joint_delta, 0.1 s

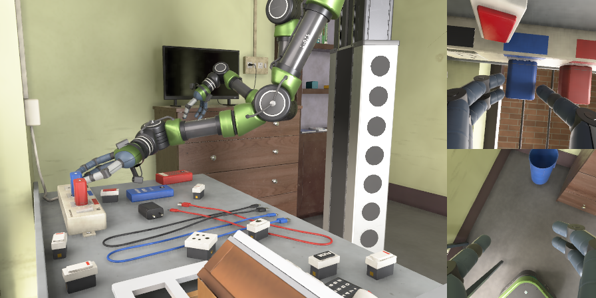R joints 45 -4 127 46 -95 89, 443 -448 903, 41 -26 -87, -62 -79 -6, 82, tips 0 -50 145, 12 49 146, -12 49 146. L joints -11 19 62 -75 -73 -10, 727 273 798, 86 35 -38, -38 93 0, 41, tips 0 29 144, 12 -30 146, -12 -30 147. Torso joints 579. Base. Camera 481 1159 1003, -11 -98 -16, -99 11 0

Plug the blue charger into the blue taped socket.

R499500499499501500501t500500500i500500500m500500500 L482454583511472468510t500506501i500496500m500495500 B500500500
